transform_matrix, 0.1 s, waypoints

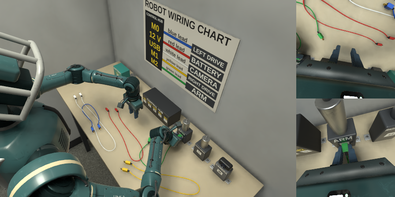R 633 -133 46, 70 0 -71, 1 -100 1, 17. L 499 86 130, 0 1 -100, -1 100 1, 34. Base. Camera 123 -541 954, 43 57 -70, 80 -61 0
right matrix: 0.711 0.006 0.704 0.633 0.009 -1.000 -0.001 -0.133 0.704 0.007 -0.711 0.046; gripper: 0.017
left matrix: -1.000 -0.011 -0.002 0.499 -0.011 1.000 0.007 0.086 0.002 0.007 -1.000 0.130; gripper: 0.034
base: 0.000 0.000 0.000

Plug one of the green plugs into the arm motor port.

right matrix: 0.713 -0.003 0.701 0.632 0.005 -1.000 -0.009 -0.134 0.701 0.010 -0.713 0.046; gripper: 0.033
left matrix: -1.000 -0.011 0.000 0.499 -0.011 1.000 0.008 0.086 0.000 0.008 -1.000 0.130
base: -0.001 0.000 0.000
